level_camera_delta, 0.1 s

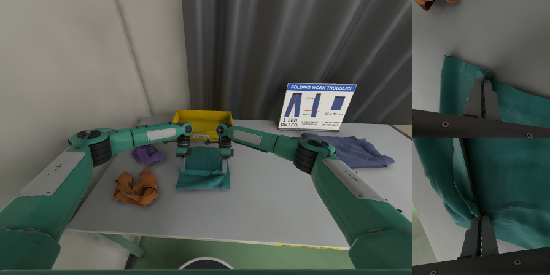R 92 611 419, -2 78 -62, 4 62 78, 3. L -122 608 424, -4 79 -62, 5 62 79, 2. Base. Head 0 42. Camera 631, 0 67 74, 100 0 0

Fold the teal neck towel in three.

R500503499500500500497 L500500500500500500498 B500500500
